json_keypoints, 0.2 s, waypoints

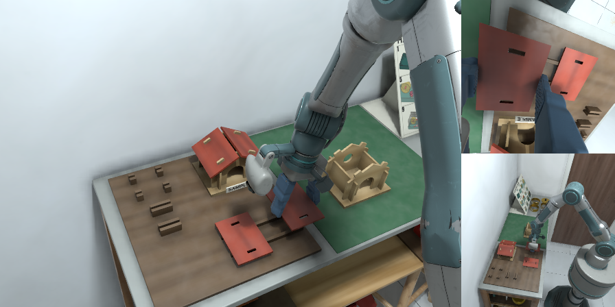R 506 59 72, -6 19 -98, -30 93 20, 82. Base. Camera -72 282 778, 73 -13 -67, -14 -99 5
{"arm": {"points": [513.1, 35.3, 189.8, 521.5, 11.0, 61.9, 490.8, 106.1, 82.6]}, "base": [0.0, 0.0, 0.000]}

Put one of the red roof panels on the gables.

{"arm": {"points": [535.1, 9.8, 209.2, 546.5, -27.7, 86.8, 518.4, 59.8, 91.9]}}
